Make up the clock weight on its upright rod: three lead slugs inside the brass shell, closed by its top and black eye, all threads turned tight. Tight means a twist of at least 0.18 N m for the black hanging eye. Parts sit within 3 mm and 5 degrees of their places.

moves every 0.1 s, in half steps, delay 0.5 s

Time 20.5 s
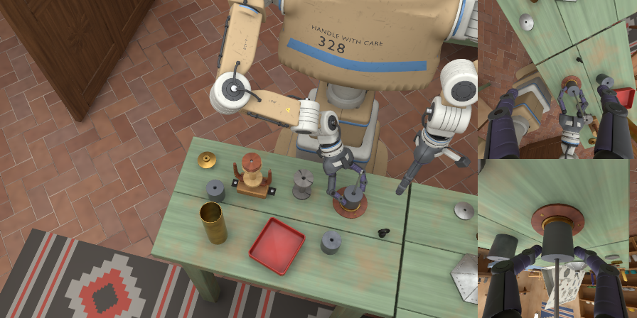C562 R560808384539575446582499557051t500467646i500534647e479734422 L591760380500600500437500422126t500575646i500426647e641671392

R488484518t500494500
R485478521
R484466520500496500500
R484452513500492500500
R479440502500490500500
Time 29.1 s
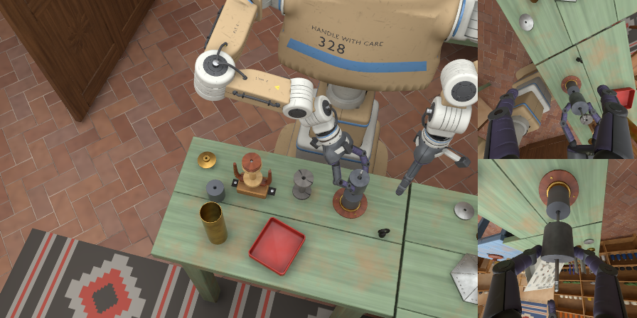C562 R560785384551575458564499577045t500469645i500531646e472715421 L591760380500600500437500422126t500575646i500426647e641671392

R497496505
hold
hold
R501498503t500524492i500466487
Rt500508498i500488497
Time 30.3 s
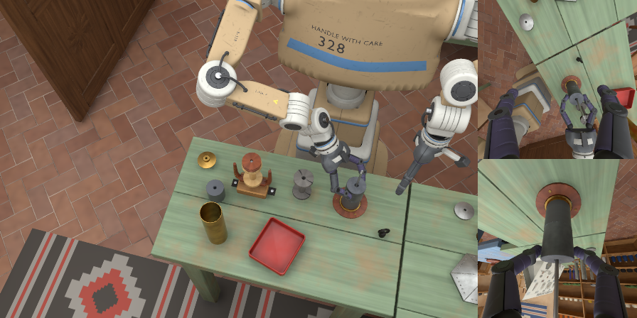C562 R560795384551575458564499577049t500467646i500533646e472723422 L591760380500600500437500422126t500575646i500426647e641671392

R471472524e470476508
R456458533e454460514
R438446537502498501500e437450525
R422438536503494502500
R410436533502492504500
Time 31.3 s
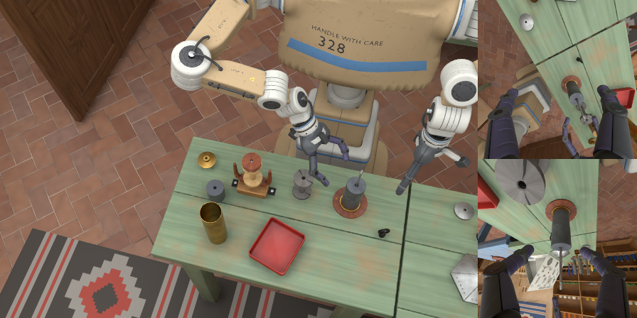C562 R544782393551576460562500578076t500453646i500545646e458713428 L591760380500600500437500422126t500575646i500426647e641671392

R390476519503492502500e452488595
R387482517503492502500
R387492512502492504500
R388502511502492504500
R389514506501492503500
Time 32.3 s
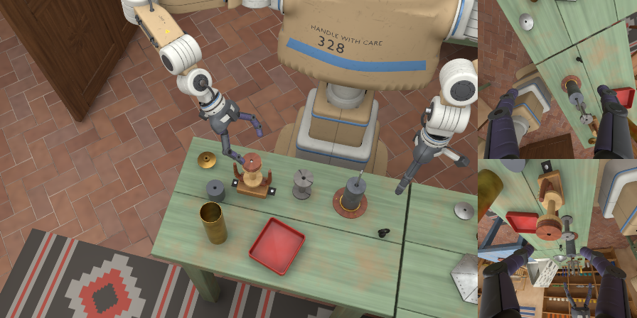C562 R487768403553579469551500586076t500453646i500546646e426704472 L590759380500600500437500422126t500575646i500426647e641671392

R475584466499494504500e519522438
R494578467499496504500e519530438
R505556472499498504500e520530453
R507536483e513522467
R507518493499500502500
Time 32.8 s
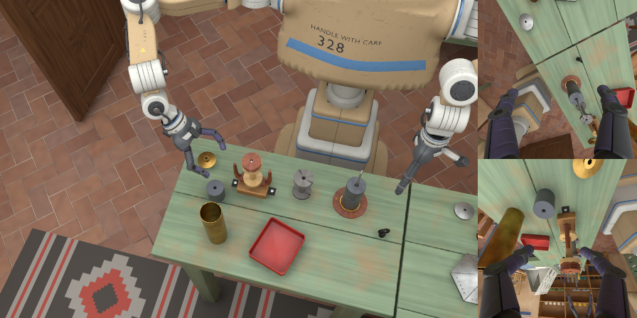C562 R463783399553580474545499589076t500453646i500546646e425708473 L590759380500600500437500422126t500575646i500426647e641671392

hold
hold
R503496499
hold
Rt500504500i500496500
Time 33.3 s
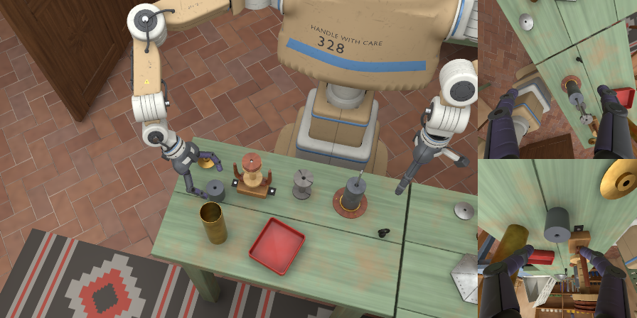C562 R461800392553582476542499591076t500453646i500546646e429714461 L590760380500600500437500422126t500575646i500426647e641671392

R503506502t500506500i500494500
R502520501
R502534501t500505500i500495500
R503542502t500505500i500495500
R503538502t500505500i500495500
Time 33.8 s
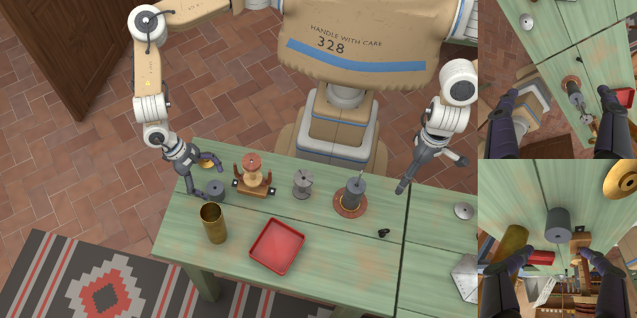C562 R461800392552582476542500591076t500453646i500546646e430715460 L590759380500600500437500422126t500575646i500426647e641671392

R503526502t500505500i500495500
R502512501t500504500i500495500
Rt500504500i500495500
Rt500504500i500495500
Rt500504500i500501500
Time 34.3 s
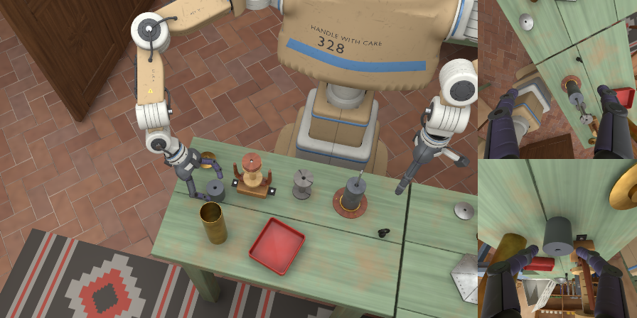C562 R461807392553582476542500591061t500461646i500539646e431719458 L590759380500600500437500422126t500575646i500426647e641672392

Rt500501500i500501500
Rt500508498i500486497
Rt500519495i500468490
Rt500529489i500455480
Rt500529489
Rt500530488i500456480
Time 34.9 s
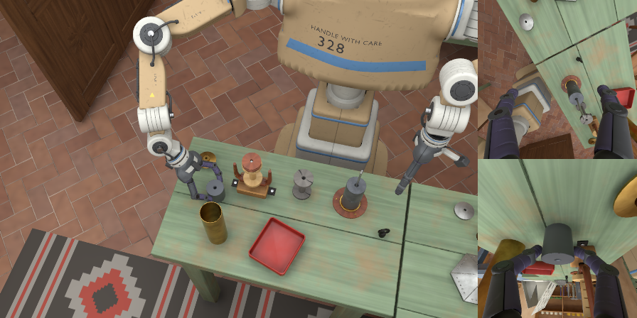C562 R462811392552582476542500591049t500468646i500533646e432721457 L590759380500600500437500422126t500575646i500426647e641671392

hold
R504494501
hold
hold
R504484501
R504468501
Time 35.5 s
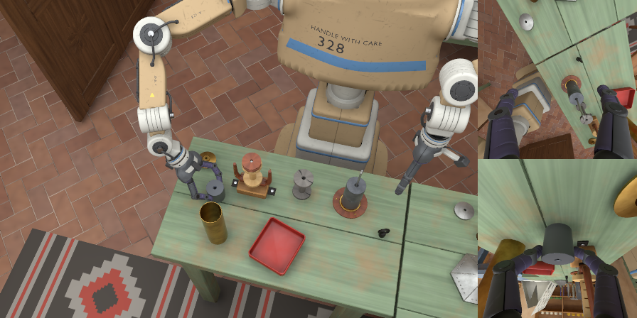C562 R461811392552582476542500591044t500470645i500531646e432721457 L590759380500600500437500422126t500575646i500426647e641672392

R503440499
R501416498
R500386493
R502374487
R511372481
R520380478
R536386472e517450475
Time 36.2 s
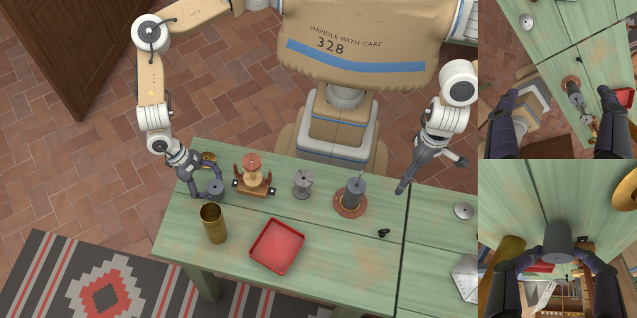C562 R462807392552582476542500591044t500470645i500531646e431718458 L590759380500600500437500422126t500575646i500426647e641671392

R554394471e524452468
R573408475e524458468
R587422480e524466468
R597436486e525474467
R602446490e527480465
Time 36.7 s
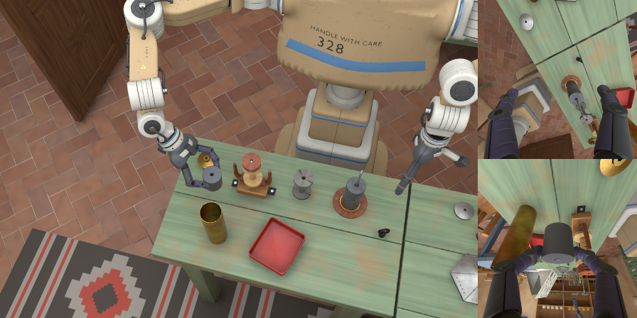C562 R463779388552582476542500591044t500470645i500531646e430706460 L590759380500600500437500422126t500575646i500426647e642671392

R610454495e529484462
R609460500e533484459
R609468504e536486459
R610472505e539488457
R612476507e547488452
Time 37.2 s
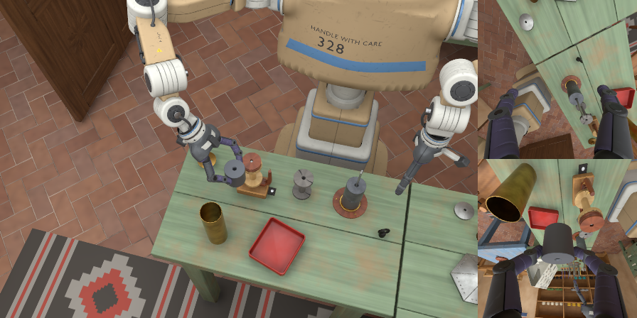C562 R482759381552582476542500591044t500470645i500531646e435696454 L591759380500600500437500422126t500575646i500426647e641671392

R614480508e554488450
R614484510e561488450
R612488514e564490452
R609494514e568494454
R607500513e574498456
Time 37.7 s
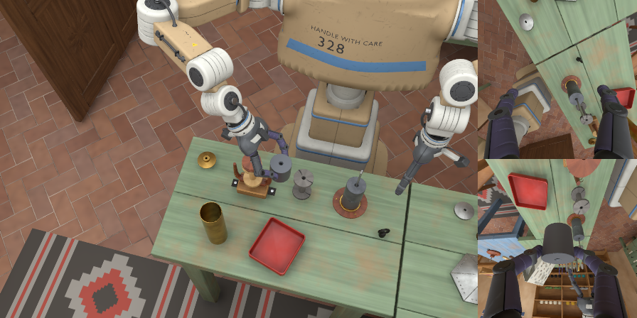C562 R508752380552582476542500591044t500470645i500531646e443692444 L590760380500600500437500422126t500575646i500426647e641671392

R597504511e570504461
R580506511e562504470
R555504509e545504480
R530502506e527504489
R509498504e511504495
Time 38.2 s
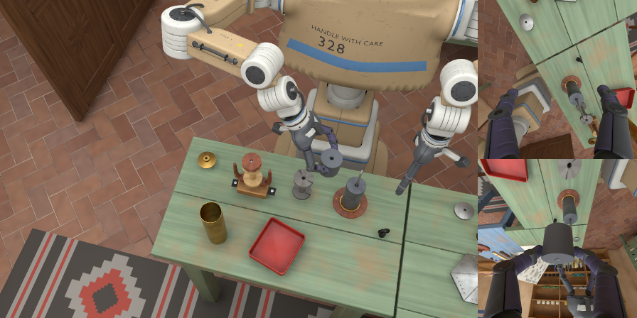C562 R540750382552582476542500591044t500470645i500531646e459689431 L591759380500600500437500422126t500575646i500426647e641671392

Re503498499
hold
hold
hold
hold
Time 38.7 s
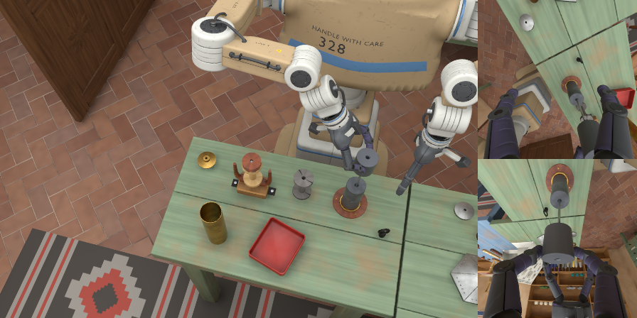C562 R559753384552582476542500591044t500470645i500531646e474690424 L591760380500600500437500422126t500575646i500426647e641671392

R497490505
R494490505
hold
R497492505
hold
hold
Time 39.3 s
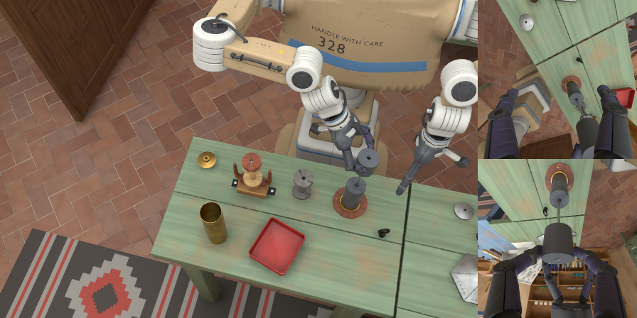C562 R560754384552582476542500591044t500470645i500531646e474690423 L591760380500600500437500422126t500575646i500426647e641671392

R497498505499500497500
R495506507
R494514505499500497500
R495514504
R496518502
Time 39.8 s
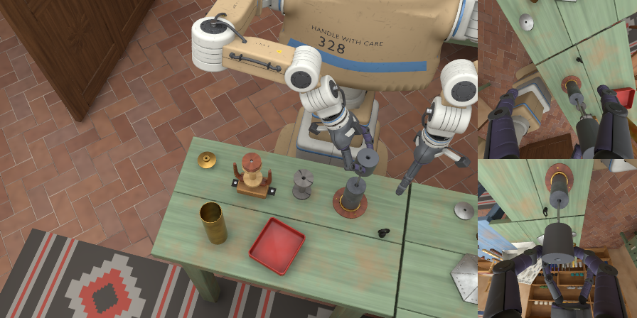C562 R560754384552582476542500591044t500470645i500531646e474690424 L591760380500600500437500422126t500575646i500426647e641671392

R498524503
R498544506
R497558505
R498562503
R498558503
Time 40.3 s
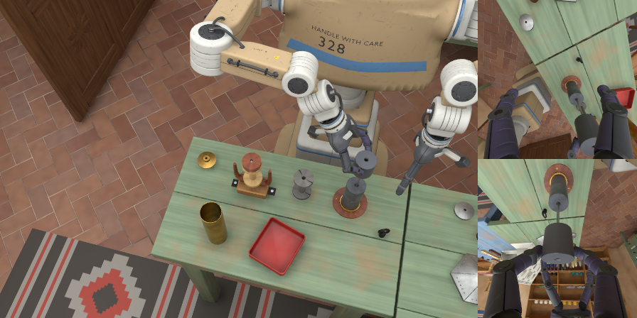C562 R559757384553581476542499591044t500470645i500531646e472694423 L591760380500600500437500422126t500575646i500426647e641671392

R498542506
R497520505498500499500e501516498 Le497502498
R497508505e497504501
R498504503
R498500503
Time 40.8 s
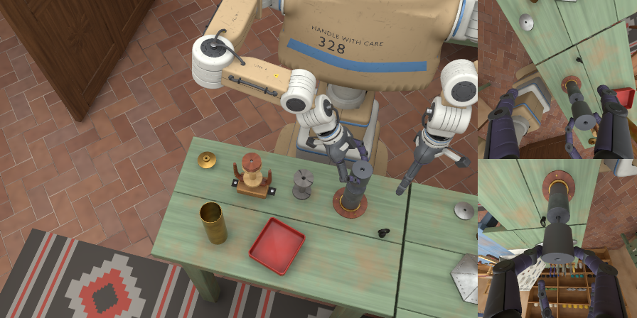C562 R559772384553581476542499591044t500470645i500531646e472703421 L591760380500600500437500422126t500575646i500426647e641671392

hold
hold
R499498504t500515496i500476493
R499496504t500499500i500499500
Rt500498500i500502500
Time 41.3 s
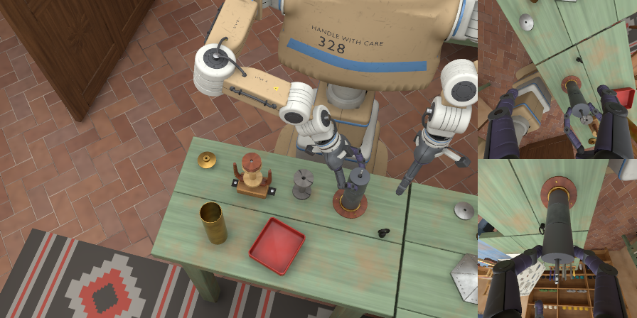C562 R559781384554581475542500591044t500470645i500531646e472709421 L591760380500600500437500422126t500575646i500426647e641671392

Rt500497500i500504500
Rt500494500i500507500
Rt500493500i500507500
Ri500504500
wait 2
R499500502
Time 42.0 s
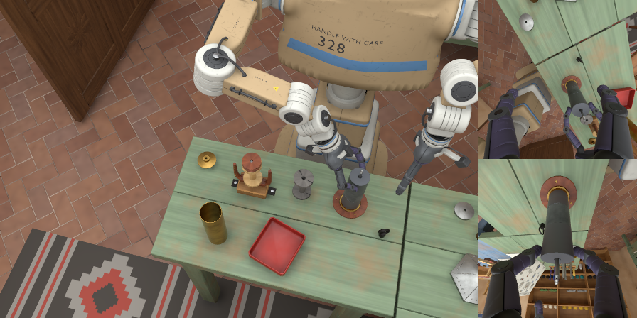C562 R559780384554581475542500591050t500467645i500533646e472709421 L591760380500600500437500422126t500575646i500426647e641671392

Rt500500501
hold
hold
R493492507t500491500i500509500
R483486510
R472482512
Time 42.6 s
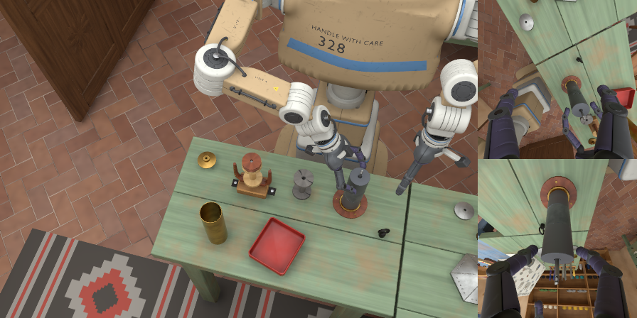C562 R559781384554581475542500591062t500460645i500539646e472709421 L591760380500600500437500422126t500575646i500426647e641671392

R466480511t500498500
R451478505502502501500
R432480500
R414478492501504503500
R404474485502506504500
R400470480504508505500e452472538
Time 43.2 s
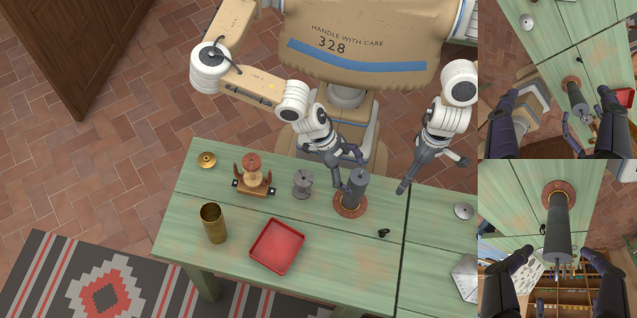C562 R556779386554581475542500591078t500452646i500547647e469708422 L591760380500600500437500422126t500575646i500426647e641671392

R400468475503508507500e461466536
R403466475503508507500
R403462472503508507500
R402462469503508507500
R403462468504508508500
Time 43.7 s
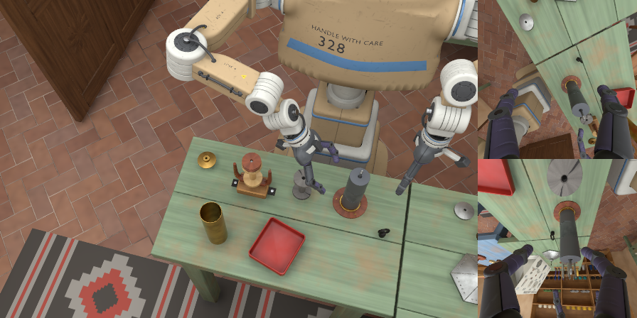C562 R537774384551582474545500589079t500452646i500548646e455704430 L591760380500600500437500422126t500575646i500426647e641671392

R403468468505510506500
R403476468503510507500
R402488466503510507500
R402500466503510507500
R402516469504510508500
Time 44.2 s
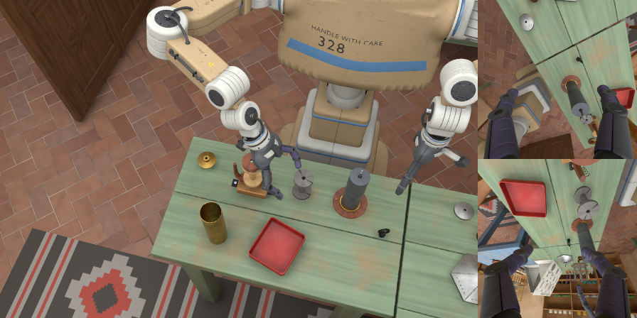C562 R511765376545585473552500586079t500452646i500548646e446696439 L591759380500600500437500422126t500575646i500426647e641671392

R409526474503508507500
R418532478503508507500
R434530484501508506500
R458522491502506504500
R476514496
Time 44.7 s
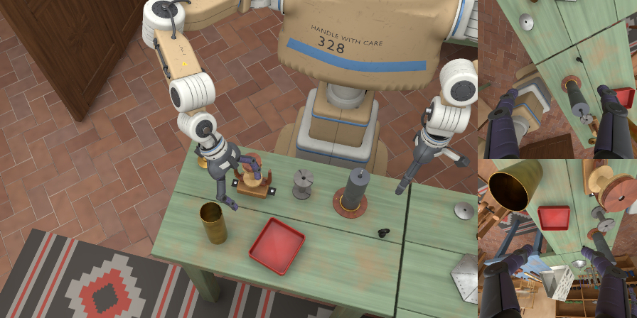C562 R487761368539588473558499581079t500452646i500548646e445693441 L591759380500600500437500422126t500575646i500426647e641671392

R488504499
hold
hold
hold
hold
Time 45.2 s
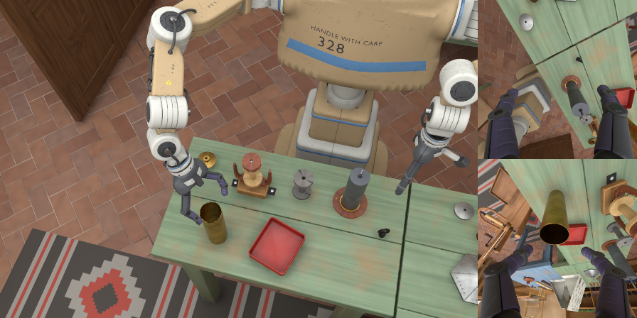C562 R465769361534590473564499577079t500452646i500548646e449696437 L590759380500600500437500422126t500575646i500426647e641671392

R505498503
R508498503
hold
R505496503
hold
hold
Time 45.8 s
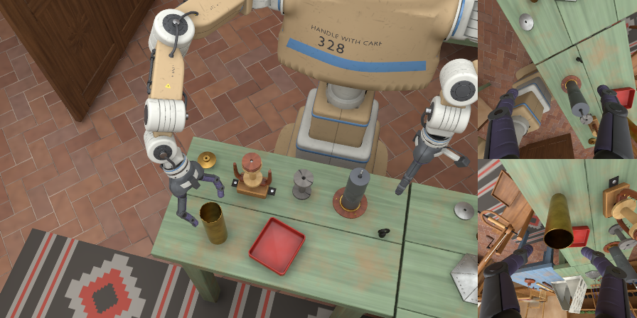C562 R463770361533590473564499577079t500452646i500548646e449697436 L591759380500600500437500422126t500575646i500426647e641671392

R502508504t500504500i500496500
R502520504t500505500i500495500
R502538504t500505500i500495500
R503552502i500495500
R503560502t500504500i500495500
R502560504t500504500i500495500
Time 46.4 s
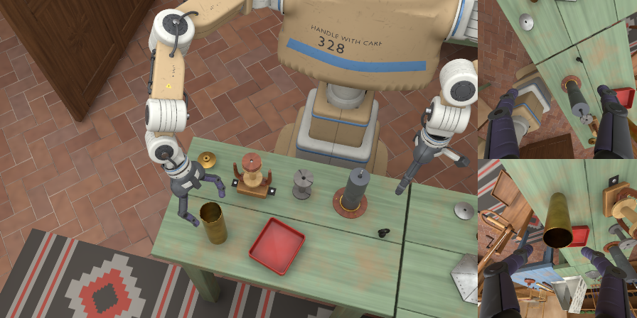C562 R464770361533590473564500577079t500452646i500548646e449697436 L591759380500600500437500422126t500575646i500426647e641671392

R501550503t500504500i500495500
R502540504t500505500i500495500
R502528504t500505500i500495500
R502520504t500505500i500495500
Rt500501500i500499500
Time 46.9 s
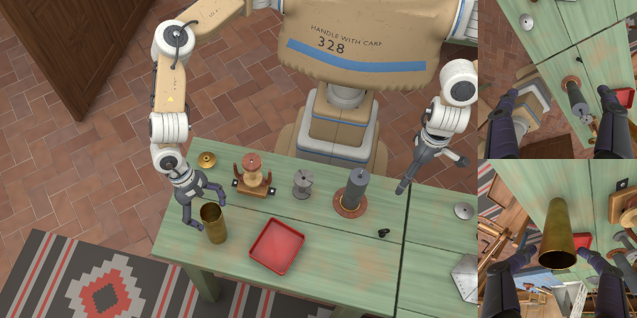C562 R464783361533590473564499577065t500458646i500540646e449703435 L591759380500600500437500422126t500575646i500426647e641671392

Rt500512497i500482496
R501498503t500523493i500466489
Rt500531489i500455481
Ri500456482
Rt500531489i500455481
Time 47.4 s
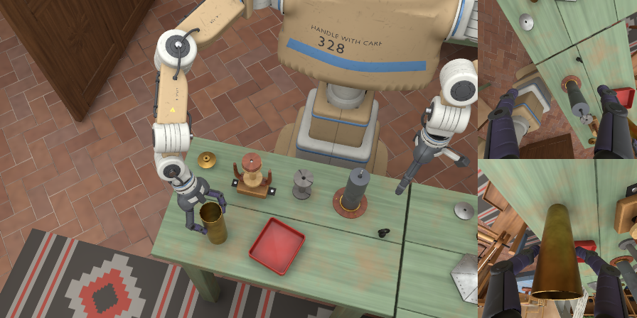C562 R464792361533590473564499577055t500464646i500536647e449710434 L591759380500600500437500422126t500575646i500426647e641671392

hold
hold
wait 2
R502486504
R504474505
R508460503
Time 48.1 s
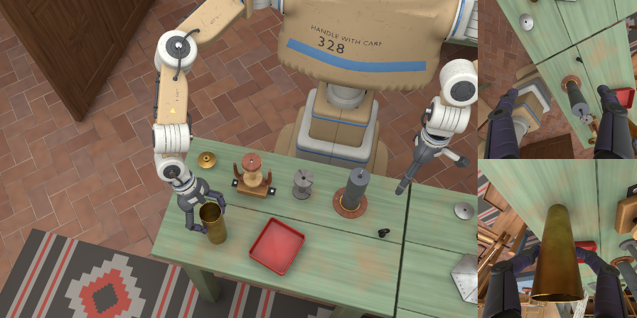C562 R464792361533590473564499577051t500466645i500534646e449710434 L591759380500600500437500422126t500575646i500426647e641671392

R515452506
R532438510499498502500e498462506
R547424516500496500500e499452509
R561416520500494500500e500450510
R572416523500494500500e508452506
R580416521500492500500
R582420522501492498500
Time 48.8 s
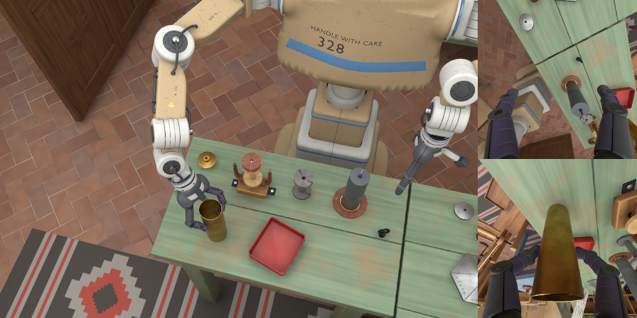C562 R465786361533590473564500577051t500466645i500534646e448706435 L590759380500600500437500422126t500575646i500426647e641671392

R583424523501492498500
R586428523501490498500
R591432523500490500500
R592436525500490500500
R592440525501492498500
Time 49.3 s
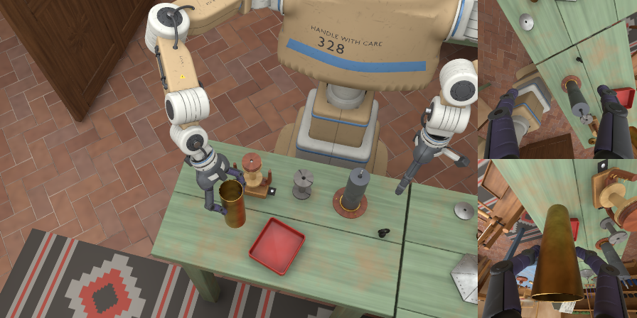C562 R481766365533591474561501580051t500466645i500534646e448693439 L591759380500600500437500422126t500575646i500426647e641671392

R597442525501492498500
R598448526500492500500
R600452527500490500500
R603458527500490500500
R603464527501492498500
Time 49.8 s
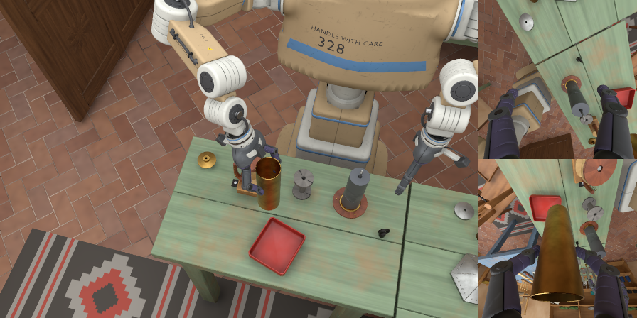C562 R503749371535591477554501584051t500466645i500534646e454684437 L591759380500600500437500422126t500575646i500426647e641671392

R603472527501492498500
R604478528498492499500e569482484
R597488525e565488486
R583498523499496497500e558498486
R561508517501498498500e544506489
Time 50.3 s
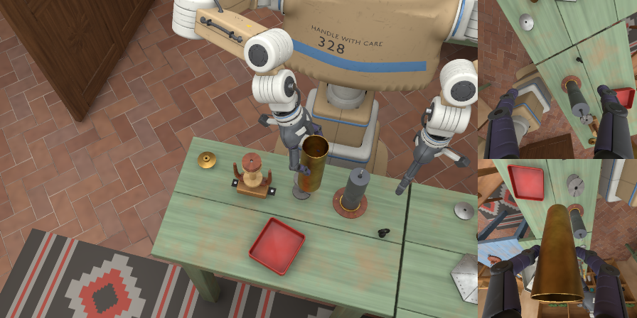C562 R529737377537591480547500588051t500467645i500534646e467676433 L591759380500600500437500422126t500575646i500426647e641671392

R534516511
R514528507
R501536506
R498534503
R498524503
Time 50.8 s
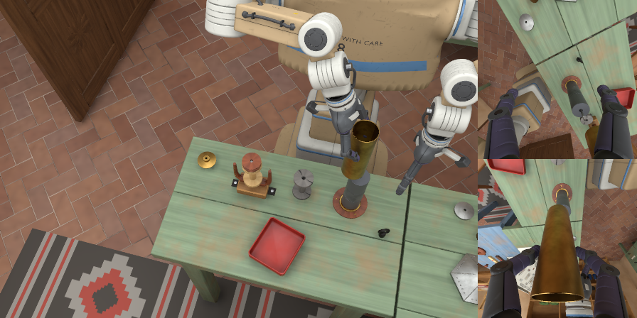C562 R555733383538591482543500590051t500467645i500534646e484673429 L591760380500600500437500422126t500575646i500426647e641671392

R499512504
hold
hold
hold
hold
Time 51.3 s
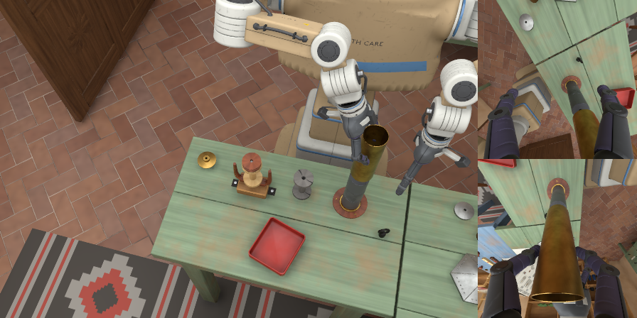C562 R560742384538591482543500590051t500467645i500534646e487677426 L591760380500600500437500422126t500575646i500426647e641672392

R496494502
R493494503
R493496503
hold
hold
hold
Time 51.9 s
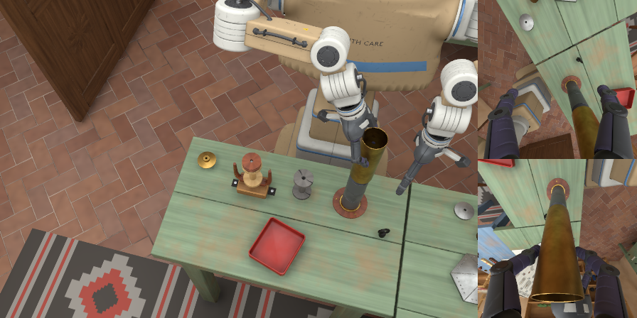C562 R560744384538591482543500591051t500467645i500534646e487678425 L591760380500600500437500422126t500575646i500426647e641672392

R499496504
R499500504
R499504504
R501506503
R501508503
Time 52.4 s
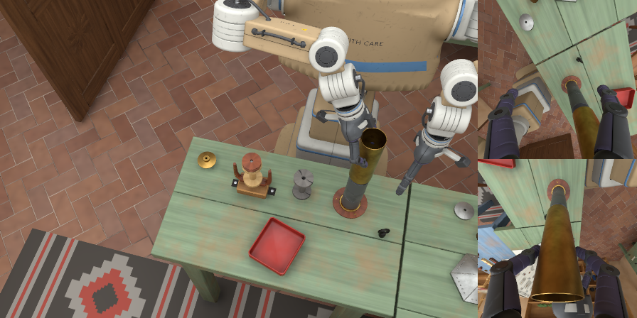C562 R560744384538591482543500591051t500467645i500534646e486678425 L591760380500600500437500422126t500575646i500426647e641672392

R498508503
R498506503
R498506503
R499506504
R499506504
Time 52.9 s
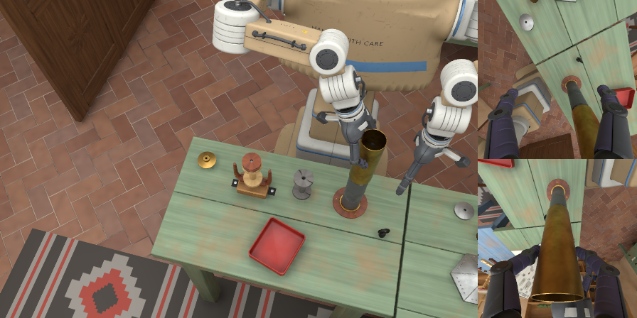C562 R560746384538591482542500591051t500467645i500534646e486679425 L591760380500600500437500422126t500575646i500426647e641672392

R498502503
hold
R498496503
hold
hold
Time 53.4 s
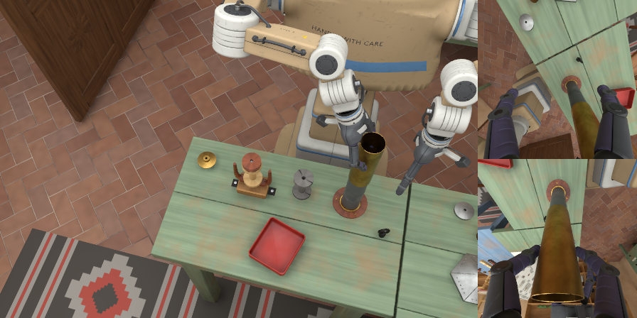C562 R560749384538591482543500591051t500467645i500534646e486681424 L591760380500600500437500422126t500575646i500426647e641672392

hold
R499506504
R499520504
R498542503
R496556502
R497562505
R499564504
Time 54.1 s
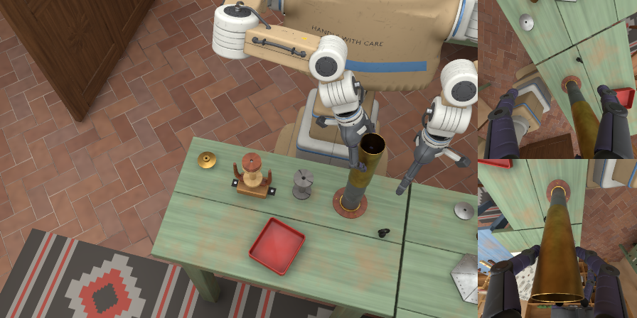C562 R560750384538591482543500591051t500467645i500534646e486682424 L591760380500600500437500422126t500575646i500426647e641672392

R498566503
R498564503499500497500e497538491
R498566503e501538491
R498564503e501546491
R498556503e500544493
